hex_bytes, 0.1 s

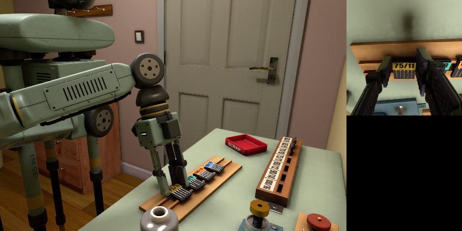R 0 288 454, 24 95 -22, 68 0 74, 35. Base. Camera 1226, 0 29 96, 100 -1 0

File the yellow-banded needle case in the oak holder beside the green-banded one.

7F48067DC7FC80381FBFE800800800
